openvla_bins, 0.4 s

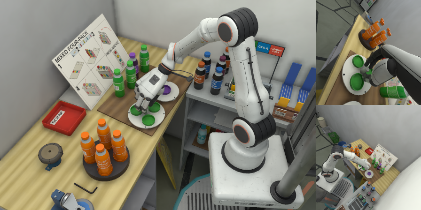R -50 5 1418, -23 58 78, -66 50 -57, 29, tips 22 43 176, 34 93 178, 9 93 177, -14 57 93, -30 56 84. Camera 1125, 0 -67 -74

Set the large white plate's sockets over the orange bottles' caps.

128 131 131 128 128 128 62 128 125 129 128 129 129 128 128 129 128 127 129 128 128 128
